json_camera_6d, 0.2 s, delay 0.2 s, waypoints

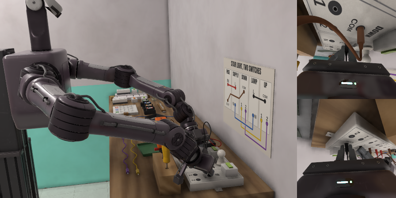R 207 250 1030, 51 52 68, -74 -13 66, 13. L 204 232 1110, 29 83 -46, 93 -13 35, 11. Base. Camera 546, -5 -97 -23
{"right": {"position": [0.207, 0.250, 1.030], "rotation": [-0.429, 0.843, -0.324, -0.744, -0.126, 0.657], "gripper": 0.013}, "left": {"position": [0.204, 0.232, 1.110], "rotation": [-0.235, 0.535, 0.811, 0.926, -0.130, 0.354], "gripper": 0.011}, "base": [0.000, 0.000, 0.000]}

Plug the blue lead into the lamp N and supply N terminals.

{"right": {"position": [0.209, 0.248, 1.029], "rotation": [-0.424, 0.847, -0.320, -0.738, -0.118, 0.664], "gripper": 0.019}, "left": {"position": [0.208, 0.230, 1.109], "rotation": [-0.228, 0.540, 0.810, 0.924, -0.143, 0.355], "gripper": 0.019}, "base": [-0.001, 0.000, 0.000]}
